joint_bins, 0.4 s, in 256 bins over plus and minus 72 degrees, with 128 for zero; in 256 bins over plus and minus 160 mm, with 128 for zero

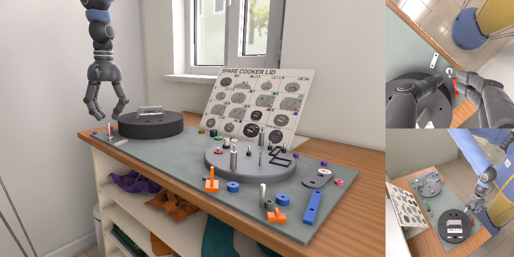R joints 112 3 -108 126 -62 9 64, 460 143 106, -3 2 -100, -84 53 4, 27, tips 0 -26 176, 15 24 178, -15 24 178. Torso joints 720. Base. Camera 362 -701 278, 43 86 -27, 89 -45 -1

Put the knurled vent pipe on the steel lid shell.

124 126 123 126 130 122 127 46 128 128 128 128 128 128 128 128 128 128 128 128 128
